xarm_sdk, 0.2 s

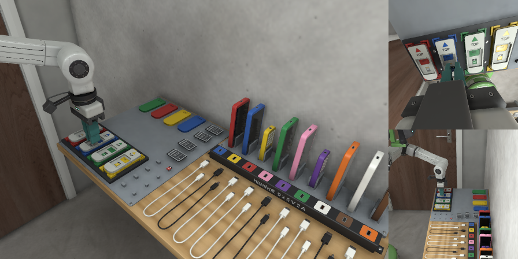R 659 244 45, 0 0 -100, 1 -100 0, 10. Base. Camera 364 -412 544, 61 54 -58, 67 -74 2
arm.set_servo_cartesian([659.0, 244.4, 45.3, 179.9, -0.1, 0.3])
arm.set_gripper_position(90)
base.move(0.0, 0.0, 0.0)

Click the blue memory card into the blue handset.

arm.set_servo_cartesian([657.4, 251.5, 36.0, 180.0, 0.0, 0.1])
arm.set_gripper_position(64)
